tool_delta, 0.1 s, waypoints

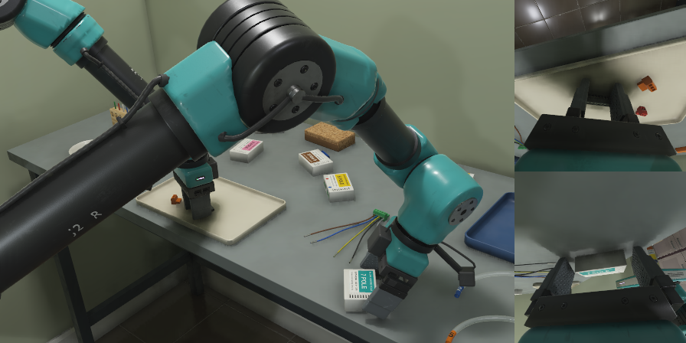R 136 603 739, -49 87 5, -12 -1 -99, 94. L -168 608 1025, 0 100 0, -43 0 90, 35. Camera 1405, -4 46 88, 100 8 0

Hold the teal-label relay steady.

R500500500500500501460 L500500499500500500465
